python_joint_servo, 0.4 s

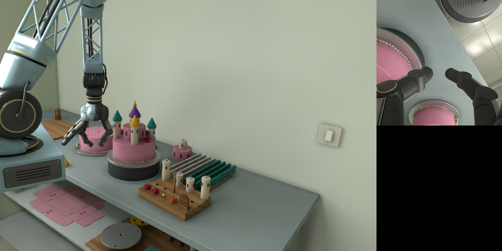R joints -13 26 31 135 -32 25 -89, 397 293 170, 1 1 -100, -94 34 0, 21, tips 0 -23 175, 30 125 157, 0 21 178, -30 124 157. Torso joints 654. Base. Camera -15 -955 658, 56 78 -29, 82 -57 6
arm.servo_j([-0.232, 0.450, 0.544, 2.364, -0.559, 0.437, -1.553])
arm.gripper.move(0.021)
arm.move_thumb(0.000, -0.023, 0.175)
arm.move_index(0.030, 0.125, 0.157)
arm.move_middle(0.000, 0.021, 0.178)
arm.move_ring(-0.030, 0.124, 0.157)
torso.move(0.654)
base.move(0.000, 0.000, 0.000)

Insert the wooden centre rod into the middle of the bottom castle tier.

arm.servo_j([0.022, 0.397, 0.566, 2.453, -0.561, 0.402, -1.766])
arm.move_thumb(0.000, -0.023, 0.176)
arm.move_ring(-0.030, 0.125, 0.157)
